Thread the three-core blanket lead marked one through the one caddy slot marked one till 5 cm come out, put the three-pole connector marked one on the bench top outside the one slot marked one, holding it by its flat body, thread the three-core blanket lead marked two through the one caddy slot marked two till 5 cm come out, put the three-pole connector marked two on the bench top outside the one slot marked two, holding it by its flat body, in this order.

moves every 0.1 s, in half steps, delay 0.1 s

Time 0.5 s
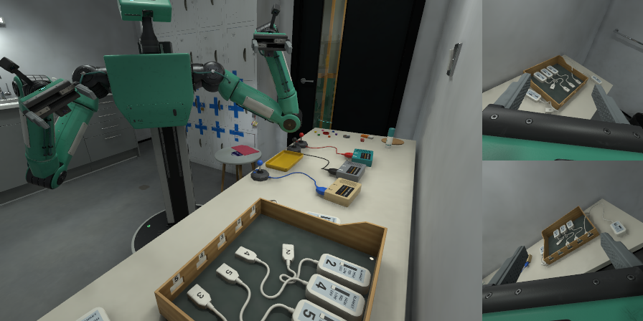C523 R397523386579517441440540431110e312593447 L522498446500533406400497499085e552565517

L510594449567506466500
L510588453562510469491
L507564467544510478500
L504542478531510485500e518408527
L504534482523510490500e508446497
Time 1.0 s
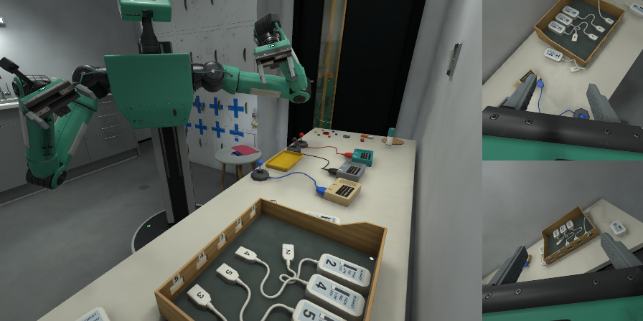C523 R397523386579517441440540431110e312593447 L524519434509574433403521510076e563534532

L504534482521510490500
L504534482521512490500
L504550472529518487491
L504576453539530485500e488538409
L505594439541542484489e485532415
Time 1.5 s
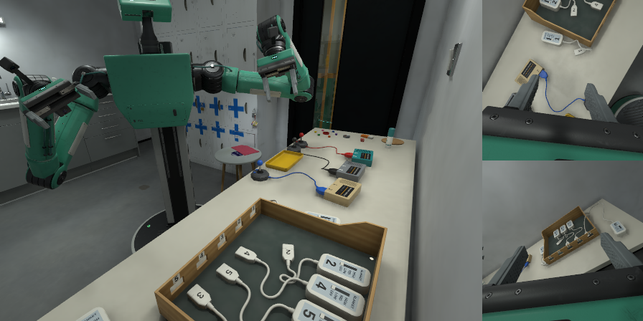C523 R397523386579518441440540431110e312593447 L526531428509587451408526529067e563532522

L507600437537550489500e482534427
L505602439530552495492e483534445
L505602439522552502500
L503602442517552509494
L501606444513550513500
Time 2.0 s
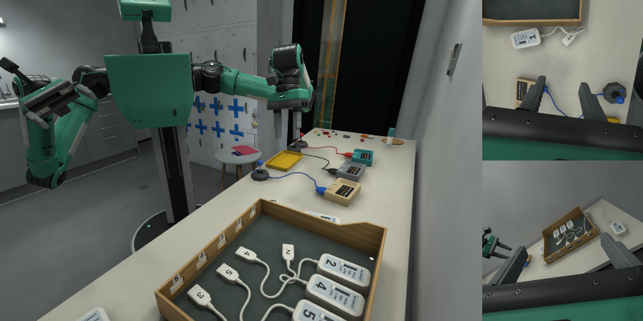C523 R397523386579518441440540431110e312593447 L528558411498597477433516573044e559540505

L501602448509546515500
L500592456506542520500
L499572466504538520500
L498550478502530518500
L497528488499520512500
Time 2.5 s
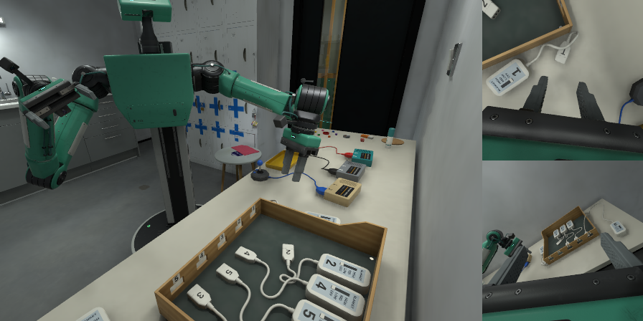C523 R397523386579518441440540431110e312593447 L528582399475596489465501594044e554550496

hold
hold
L498496502500500500500
hold
hold
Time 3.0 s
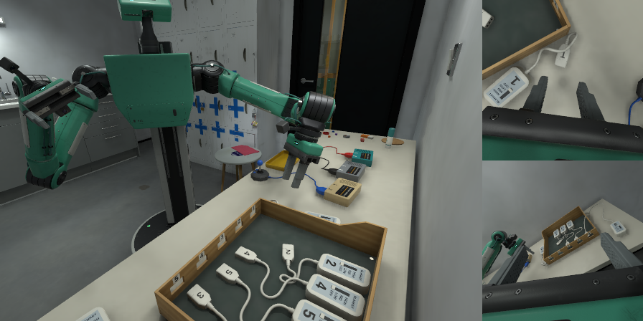C523 R397523386579517441440540431110e312593447 L528584398470595491471500596044e552552494

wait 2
L496496502
hold
L498496502
L498496502
hold
L496500502500500500497
L488510497500506502500
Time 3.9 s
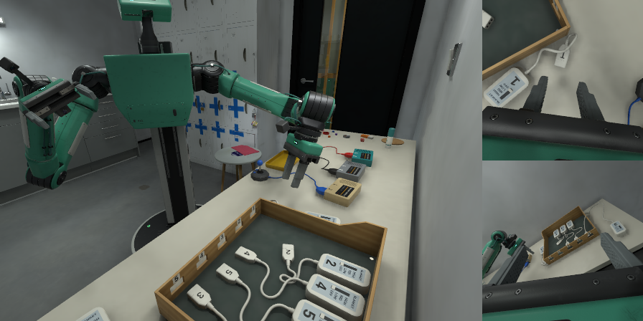C523 R397523386579518441440540431110e312593447 L528584398470595491471500596044e552552494

L479524490498514504496
L473536484498518504500
L471544484498518504500
L473548490
L478546496500504500500
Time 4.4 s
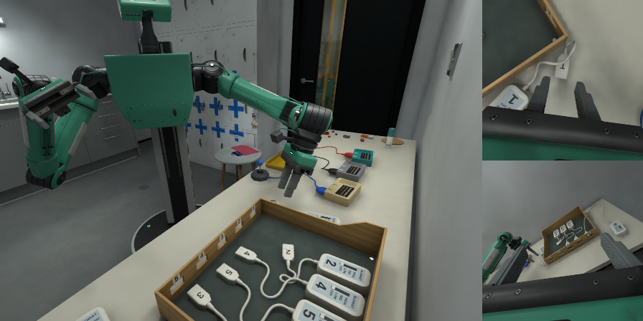C523 R397523386579518441440540431110e312593447 L523592395467594494482500598038e549555490

L484538499
L488528501
L490522501
L490518499
L494510501
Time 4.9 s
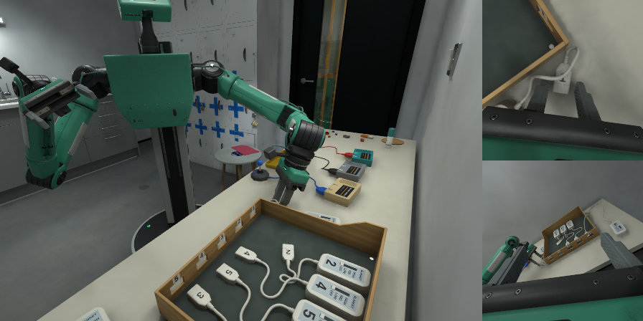C523 R397523386579517441440540431110e312593447 L519601394466594494483500599038e547559490

hold
L498498502
L498498502500500500462
hold
hold
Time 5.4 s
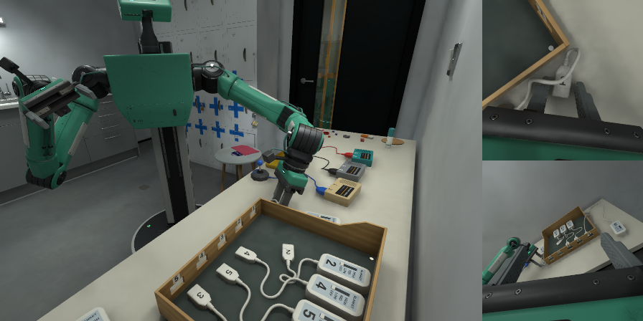C523 R397523386579517441440540431110e312593447 L518603394466594494483500599031e547560490

hold
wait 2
L503494508500490500500
L505490516498478500500
L508488527498464500500
L507488534500450500500
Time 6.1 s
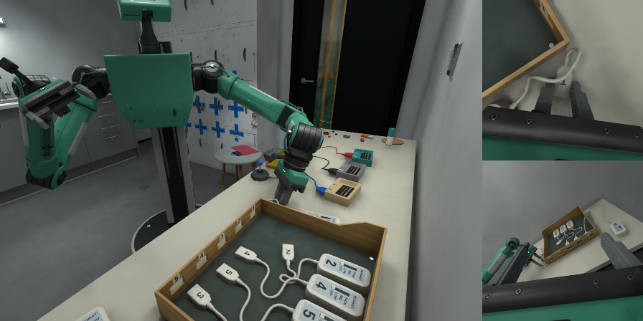C523 R397523386579518441440540431110e312593447 L519603396467594492476500597024e548559493

L501490538500434500500e521500562
L495492541500422500500
L492496543498416500500
L490498541498414500500
L487500537500416500500
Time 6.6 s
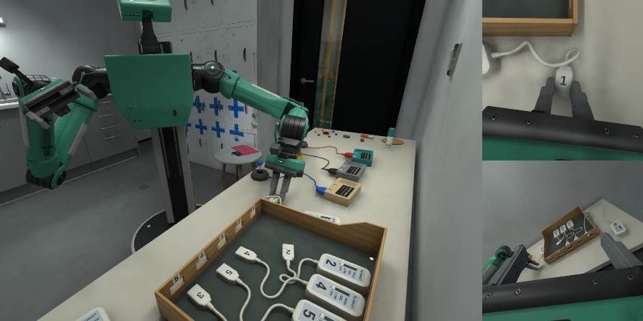C523 R397523386579517441440540431110e312593447 L520601404476594476430500571024e554558509

L484504529500418502500
L486506521500428500500
L487508515500442500500
L489506511500458500500
L493502509500472500517
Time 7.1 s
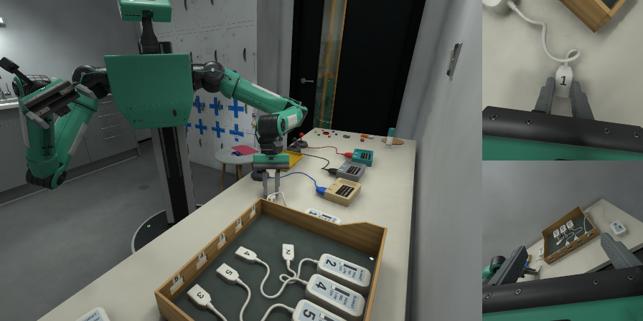C523 R397523386579517441440540431110e312593447 L516602412499594466400500504024e555559516

L495498506500486500500
hold
hold
hold
hold
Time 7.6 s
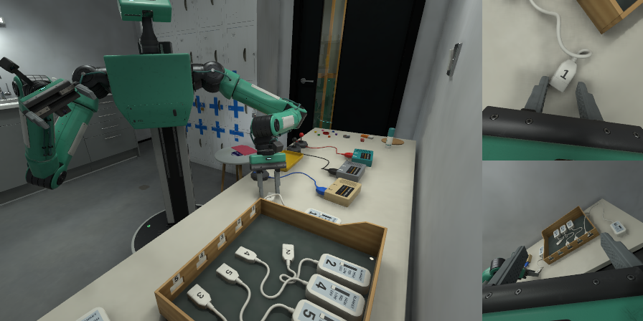C523 R397523386579517441440540431110e312593447 L515603413503594466400500491041e554560515

hold
L500498498502506500500
L500498496506516499500
L499498494512528499500
L499498492518536498500
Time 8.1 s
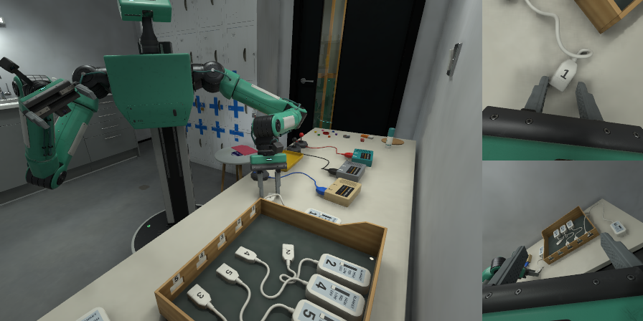C523 R397523386579517441440540431110e312593447 L516603413501595468400500496041e554560514

L499498490522536498500
L497500488524534496500
L495502484524522496500
L492502483526508494500
L492500483524500494500
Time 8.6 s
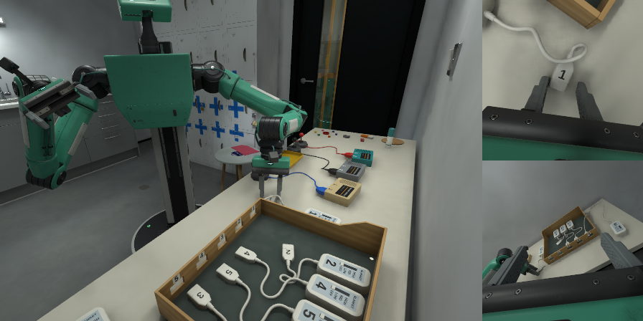C523 R397523386579518441440540431110e312593447 L515604409497599487403500525041e551561503

L495498486518500494460
L497498494510500497460
L498498500502500500465
hold
hold
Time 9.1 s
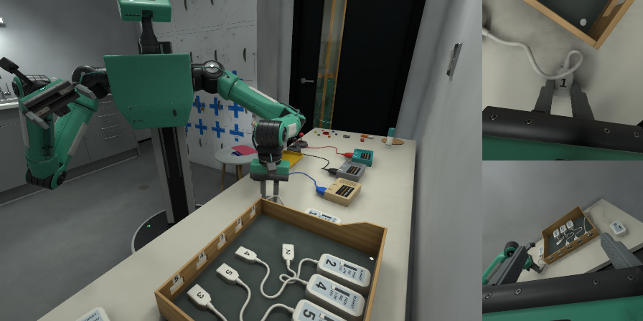C523 R396523386579517441440540431110e312593447 L515604406500600500403500526025e547562493

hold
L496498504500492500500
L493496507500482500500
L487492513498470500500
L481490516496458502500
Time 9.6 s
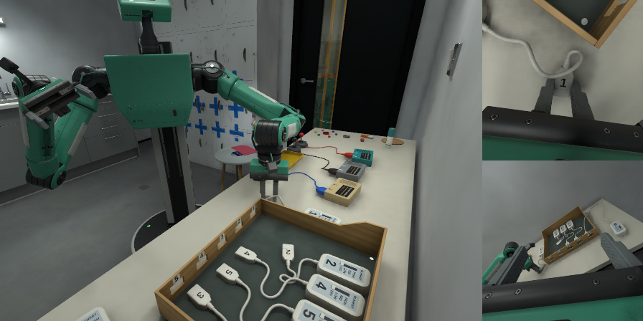C523 R396523386579518441440540431110e312593447 L514604407500600500402500520025e547562493

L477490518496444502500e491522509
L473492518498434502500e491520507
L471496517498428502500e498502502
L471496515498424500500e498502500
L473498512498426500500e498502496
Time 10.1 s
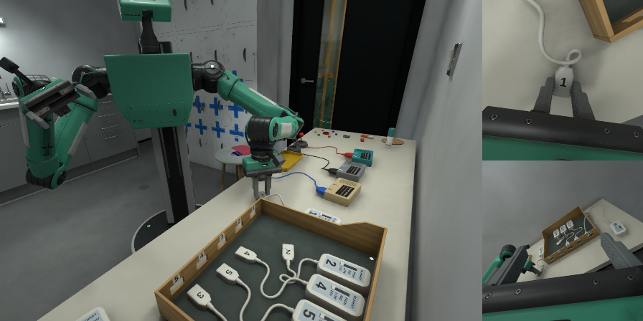C523 R397523386579517441440540431110e312593447 L509602410499600497403498475026e546565496

L473500510500430500500e499498492
L479498508500440500500
L482498506500452500500
L486498505500466500500
L492498505500480500500e502496496
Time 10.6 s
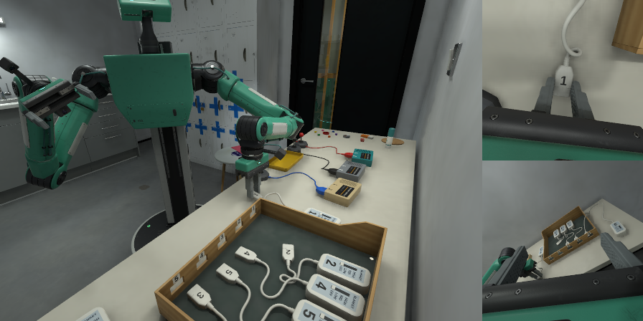C523 R397523386579517441440540431110e312593447 L502602413501600497438498422025e545566495

L498500502500496500500e510482497
L504500500500512500500e512480499
L508502499500526500500
L510504497500536500500
L512506497500540500500
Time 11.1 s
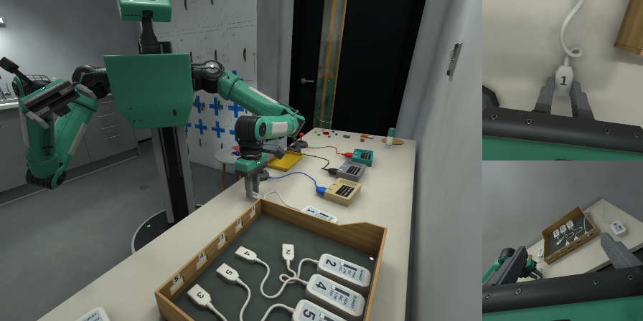C523 R396523386579517441440540431110e312593447 L502602413501600497437498422025e547563495

L512506497500538500500
L510508497500530500500
L508508499502520500540
L504508500502512500540
L502504500500504500528
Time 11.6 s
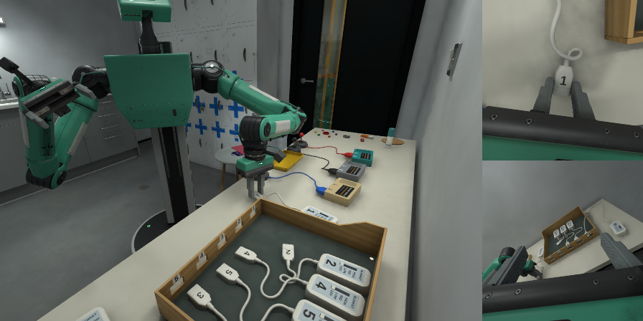C523 R396523386579517441440540431110e312593447 L505603412500600496418498443037e549561495

hold
hold
hold
hold
L504498500502510500500
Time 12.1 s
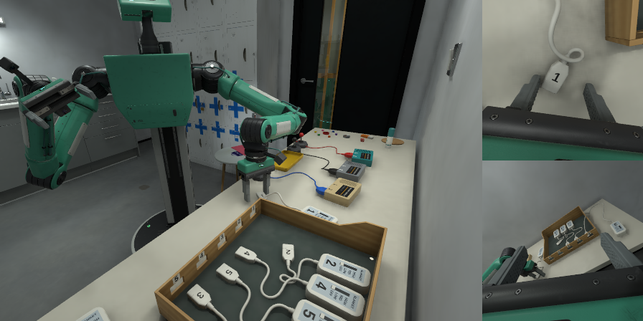C523 R397523386579517441440540431110e312593447 L505604412500600497417498444065e549561496

L512496497504522500491
L517496492504530500500
L519496488504532498481
L517498484502528498500
L511500483502522500500
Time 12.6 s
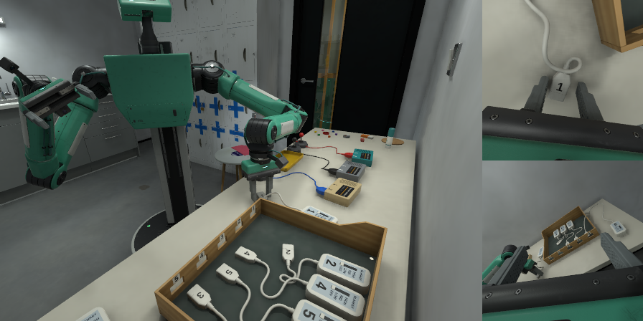C523 R397523386579517441440540431110e312593447 L509604410500600500407500464042e549559494

L503500490
L500498496
hold
L498498502498500500460
L498498502498500500460
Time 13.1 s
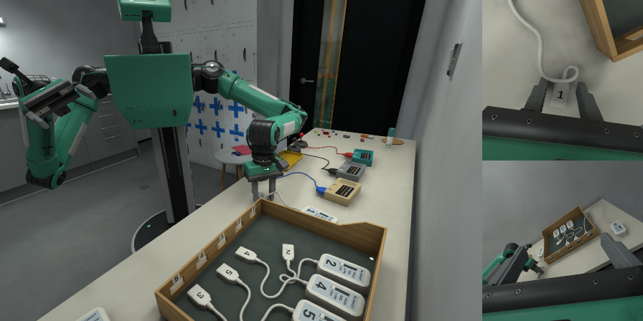C523 R397523386579517441440540431110e312593447 L510604408500600500404500470042e549558492

L498498502500500498468
hold
L498498500500500500500
hold
hold
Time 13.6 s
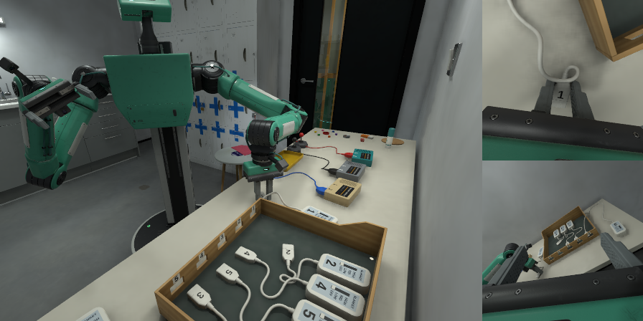C523 R396523386579517441440540431110e312593447 L510604408500600500404500471025e549559492

hold
R512506503500500504492 L502482498500494500500
R532516503501498508484 L505462494500486500500
R556530501499498510500 L511446485500474500500
R574540502499498512493 L516438477500464500500
R593548504499498516500 L521442464500452500500e495474466
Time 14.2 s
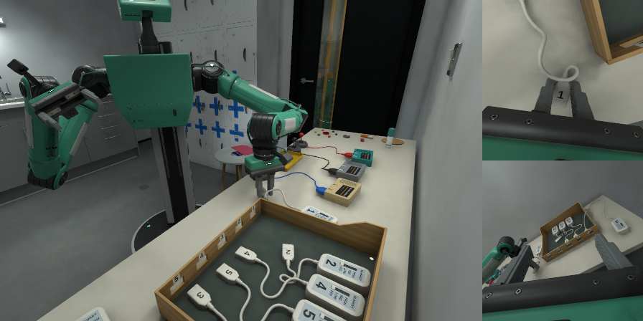C523 R401526386579521442439538431094e316593445 L511599407500600500407500464025e549557490

R603552505502496518492 L526454452500444500500e492468457
R607556505502496520500 L527464443498442500500
R607558503502494522492 L521472440498446500500
R605556505502494522500 L509478437500460498500
R603556505502494522492 L496486436500472498500
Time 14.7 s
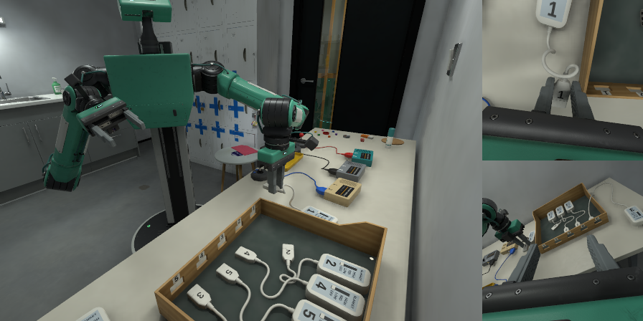C523 R430541386576535445435527429071e333593441 L518587393499600500436500423025e546552480

R603558505502494522500 L482492435498484498500
R603562505502492524492 L477498438
R601564505502492524500 L475506448
R597568504502492524493 L480514460
R593574504502492522500 L486526479500504500500
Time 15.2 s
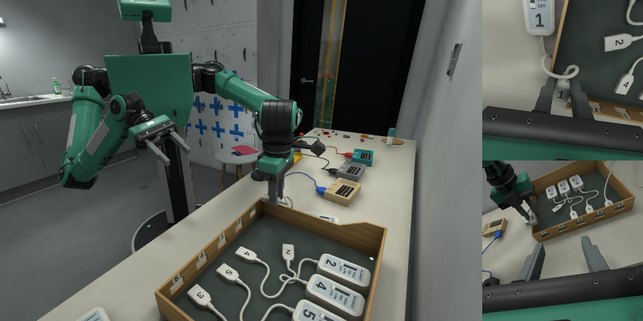C523 R456556387570550449435516425055e351589437 L515586377500600500447500415025e536550465

R591578504502492520496 L490532497500508500500
R585584505504490518500e540464478 L493534507498508500500
R579588505503492516500e532456471 L493532509498506500500
R564584500503494516500e529454469 L491528507
R554574503503494514500e532458475 L489522507
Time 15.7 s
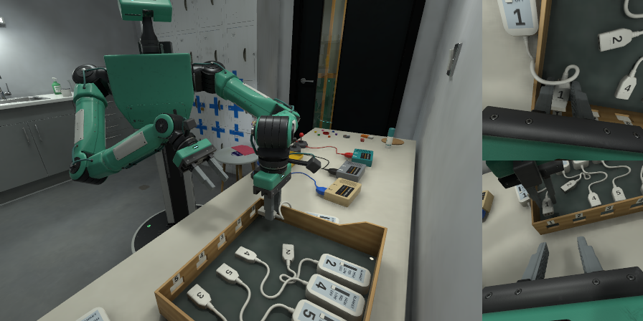C523 R482579388562564456439504420044e365581433 L513595374500600500443500418025e534553464

R538554503503494510500e524460476 L493510507
R524536502503494508500e519472486
R510516501e512486495 L498496502
hold
hold
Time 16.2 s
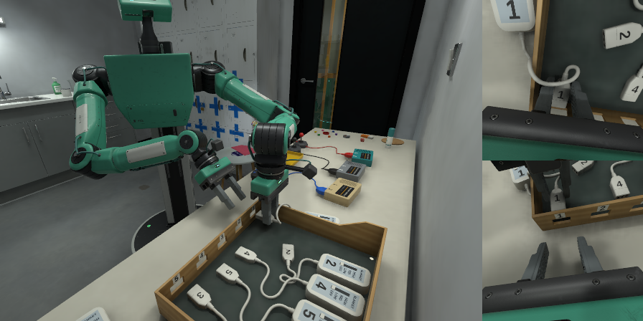C523 R492593388558571460443500418044e371574429 L511598375500600500443500418025e534554465

hold
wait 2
R496496502
hold
R496496502
hold
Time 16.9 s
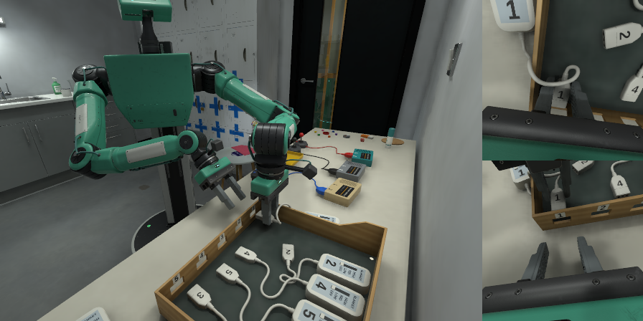C523 R492592389558571460443500418044e371574429 L511598375500600500443500418025e533554465

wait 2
R502498498 L494498503500498500500
R506500495 L490500505500494500500
R508500495e510490495 L489500507500494500500
R508502495e507486491 L489500507500496500500
R508500495e507486493 L489498507
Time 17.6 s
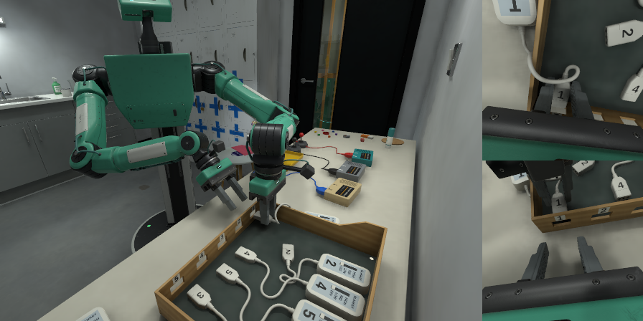C523 R494593387558571460443500418044e372573428 L510599376500600500446500416025e533555465

R505500494 L489498507
R506500495 L489498509
R508500495500500500497 L489498509
R508500495 L489498509
R508502495e508486495 L491498509
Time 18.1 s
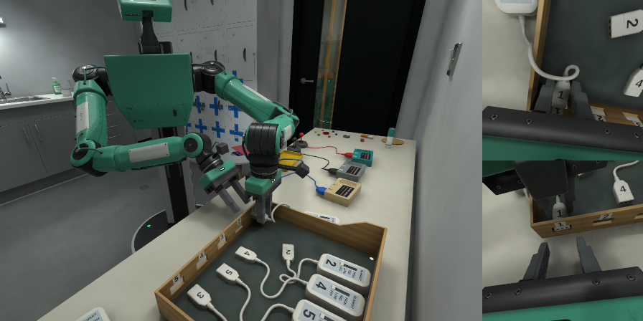C523 R496594386558571460443500418041e374570427 L507599377500600500446500416025e534556466

R505502494e507484493 L491498507
R505500494e510488497 L489498507
R506500495e510488497 L487498507
R506502495e510486495 L489496509
R508500495e510488497 L491496509
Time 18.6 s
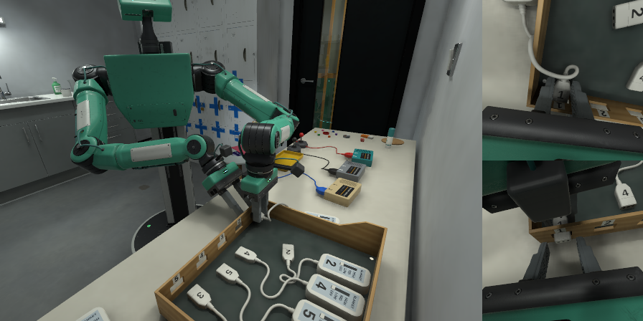C523 R498595384558571460443500418041e376567426 L505599379500600500446500416025e534557467

R508500495e512492499 L491498507
L492498505
R498498500
hold
R496498500498500500460
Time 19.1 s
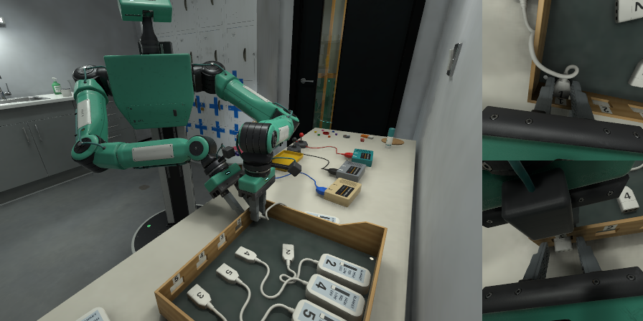C523 R500595383558571460443500418041e377566426 L504599380500600500446500416025e534557467

R498498502
hold
hold
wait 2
L498496500500498500511
hold
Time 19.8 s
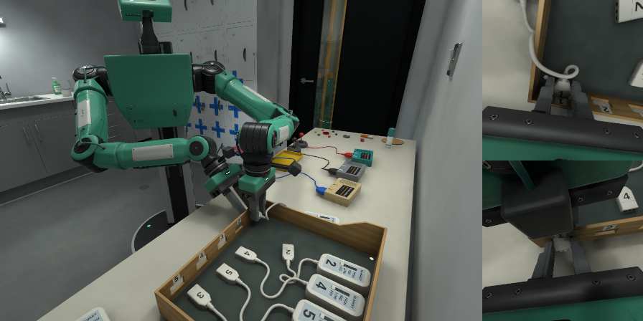C523 R500595383558571459443500418025e377566426 L504599380500600500446500416025e534557467

hold
L498498502
L498488502
L500472502
L500450498500510500500
L502432496500528500503
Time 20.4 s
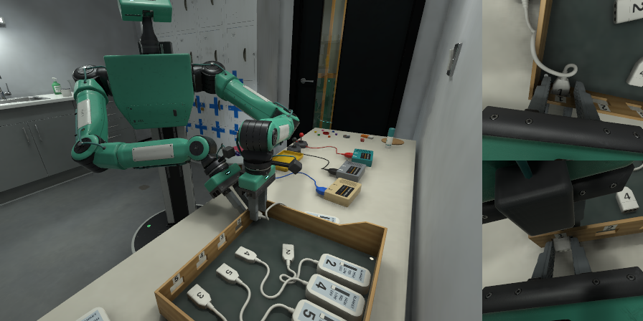C523 R500595383558571459443500418025e377566426 L504596380500600500447500415036e534556467

R492496505 L510438475500546498504e495452468
R483498512 L525466442500562498500
R473500518 L533496415502574500500
R470500519 L536514405500580500500
R470498519 L534516407498582500504
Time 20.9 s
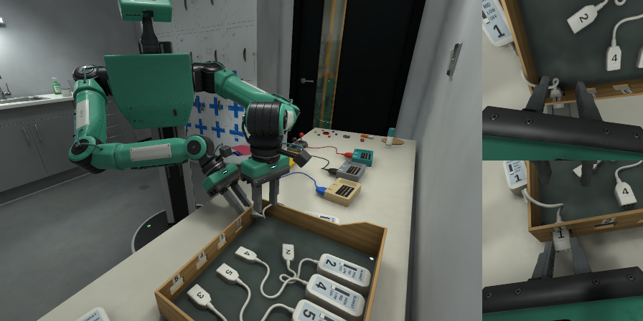C523 R497595385558571459443499418025e374567425 L509586369500600501415500447040e531545458

R470498523 L533514415498578500500
R468498525 L528512429498570498500
R466500523 L518508450498558498500
R464500523 L510504473498538498500
R462502527 L503500492498518498500
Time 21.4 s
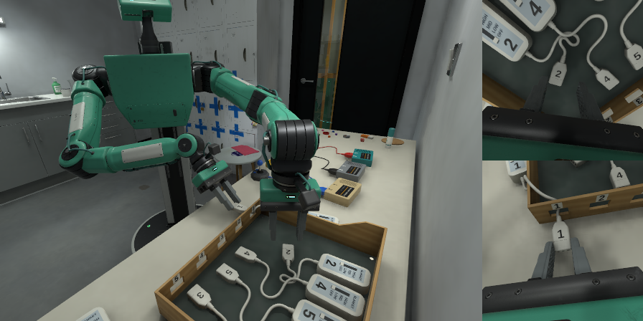C523 R489596390558570459443499418025e366571425 L517591348499600501401499510044e512535441

R459504532502500500500
R457504532 L498498504
R454504530
R452506530
R456506530
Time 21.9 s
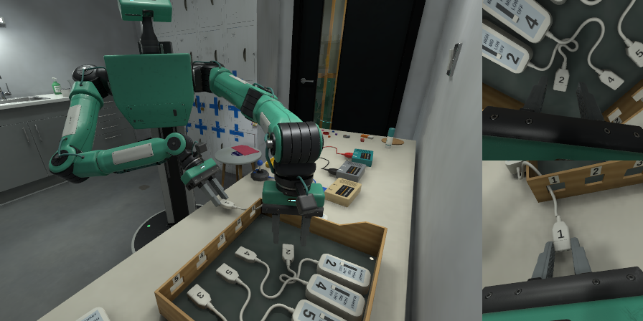C523 R479597397559570460443500418025e355576426 L518591346500600500402500518044e510533440

R462504527
R472504521
hold
R494500505
hold
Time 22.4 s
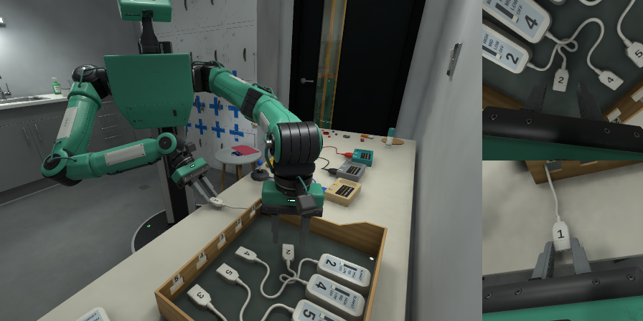C523 R472598402559570460443500418025e348578427 L518591346500600500402500518044e510533440

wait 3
L496496504
hold
hold
R504500498 L497514512500500500495
R509502491 L498530518500500500492
R513504489 L500542520
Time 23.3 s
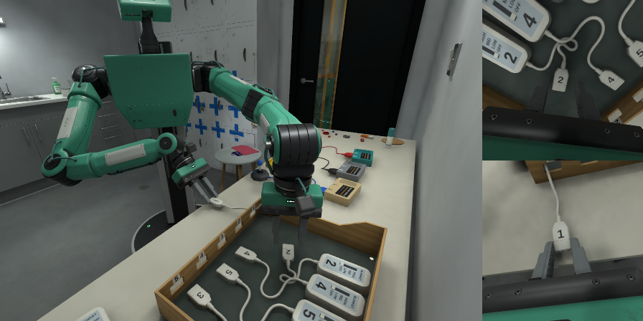C523 R472599402558571460443500418025e349578427 L518593347500600500402500518036e511534440

R513502491 L499542514
R511502491 L497538508500502500500
R509500493 L496528500
R509500493 L495516490
R508500495 L495506486
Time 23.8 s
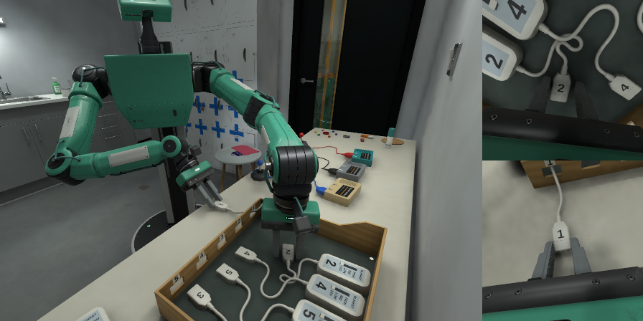C523 R476600399558571460443500418025e352578427 L518603349500600500402500519036e512540442

L495498492
L496496500
hold
R498498502500500500515 L498496504500500498464
R498498500
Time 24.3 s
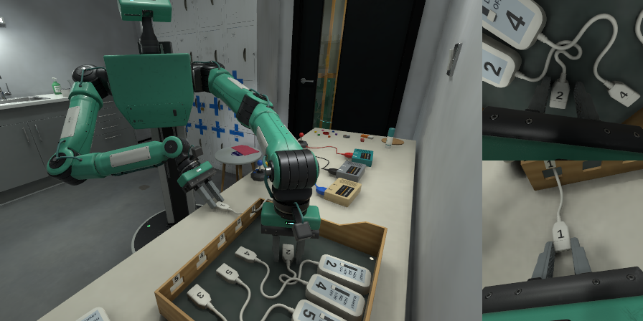C523 R477600398558571460443500418025e353577427 L518604346500600500402500519036e506538439

R498498500
L497498506
hold
hold
hold
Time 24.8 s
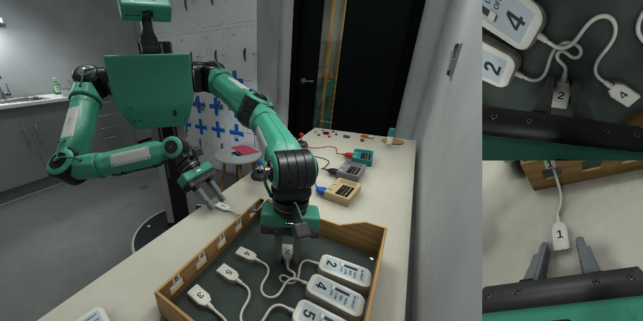C523 R477600398558571460443500418040e353577427 L518604346501600500402500519025e506538439

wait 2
R498478502 L497494508498490500500
R498458496 L495492510498480500500
R502452472 L493486517500468500500
R503458444500500500504 L490482521500456500500
R503474419 L482480526500440500500
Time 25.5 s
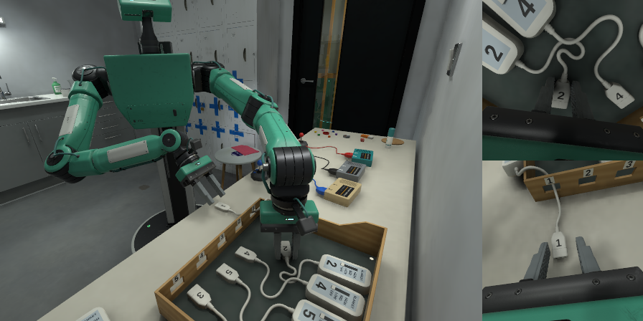C523 R477593394558571460443500418040e354574425 L517602348501600500400501501025e510540441

R507490413 L477484530500430502500
R516504424 L471486531500426502500
R523512442 L468490529500426500500e512526517
R527516462 L466492529500434500500
R526514476 L466494527500444500500
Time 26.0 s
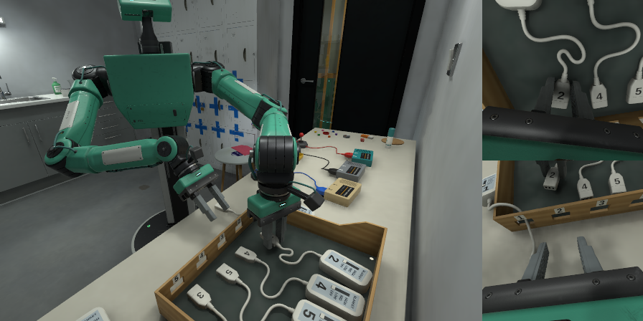C523 R482593375558571460443500418044e359567421 L510599355500600500419500442025e519545448

R515508489 L468496525500458500500
R504502498 L468498521500470500500
L470498521500480500500
L473498518500486500500
L485500511
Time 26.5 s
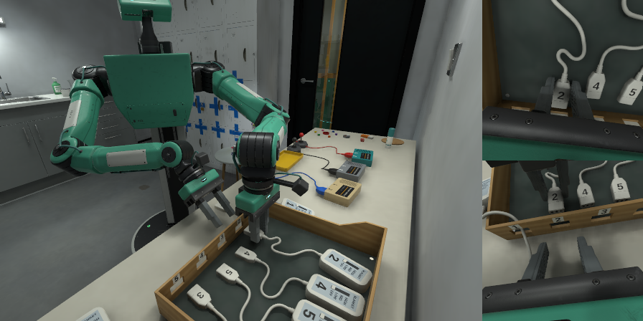C523 R485595373558571460443500418044e364566422 L503599361501600500440500420025e522550452

hold
hold
L496496502
hold
hold
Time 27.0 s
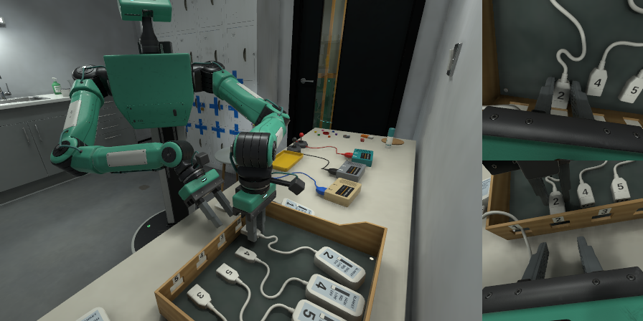C523 R485595373558571460443500418044e364566422 L501599362500600500441500419025e522551453

R502498500 L492496505
R504498498 L488496505500500502500
R506498497 L487496507
R504498498 L489496507
R504498498 L489496507
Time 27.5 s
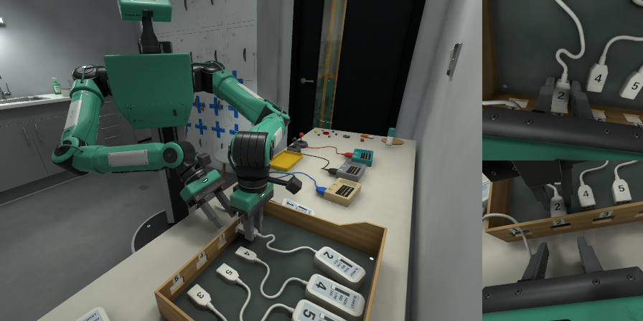C523 R486595372558571460443500418044e365566422 L500599363499600500441500419025e522551453

R504498496 L489498509
R504498496 L489498509
R504498498500502500497 L489498509
R504496498 L489496507
R504496498 L489498509
